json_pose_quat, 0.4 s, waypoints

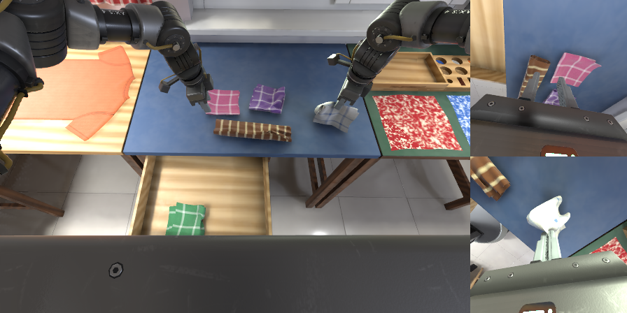R 615 -338 903, 7 2 -100, 88 -47 5, 3. L 621 90 904, 11 -20 -97, 99 7 10, 35. Base. Head 0 62. Camera 115 0 1486, 47 0 -88, 0 -100 0
{"right": {"position": [0.615, -0.338, 0.903], "rotation": [0.010, 0.856, 0.515, 0.036], "gripper": 0.003}, "left": {"position": [0.621, 0.090, 0.904], "rotation": [0.109, 0.681, 0.723, -0.033], "gripper": 0.035}, "base": [0.000, 0.000, 0.000], "head": [-0.001, 1.081]}

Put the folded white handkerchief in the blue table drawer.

{"right": {"position": [0.594, -0.333, 0.934], "rotation": [0.009, 0.860, 0.509, 0.033]}, "head": [-0.004, 1.082]}
